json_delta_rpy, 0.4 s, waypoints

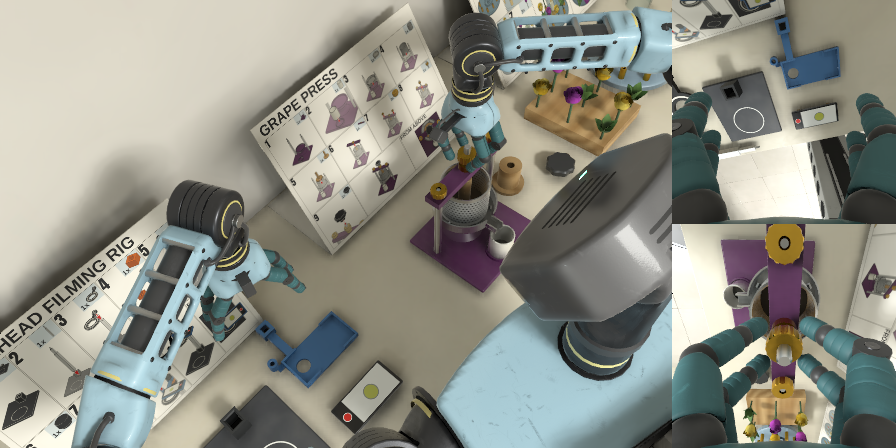R 452 -169 230, 0 0 -100, 96 28 0, 25, tips 18 -20 131, 19 20 131, -19 20 131, -19 -20 131. L 401 255 253, 0 0 -100, 0 -100 0, 112, tips 19 66 131, 19 -66 131, -19 -66 131, -19 66 131. Base. Camera -52 271 1014, 53 -20 -82, -51 -85 -13

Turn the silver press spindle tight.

{"right": {"position": {"x": 0.3, "y": 0.2, "z": -0.3}, "rotation": {"roll": 0.0, "pitch": 0.0, "yaw": 18.9}, "thumb": {"thumb_x": 0.0, "thumb_y": 0.2, "thumb_z": 0.0}, "index": {"index_x": 0.0, "index_y": 0.4, "index_z": 0.1}, "middle": {"middle_x": 0.0, "middle_y": -0.1, "middle_z": 0.0}, "ring": {"ring_x": 0.0, "ring_y": -0.1, "ring_z": -0.1}}, "left": {"position": {"x": 0.1, "y": 0.0, "z": -0.2}}, "base": {"forward": 0.1, "left": 0.0, "turn_left": 0.0}}
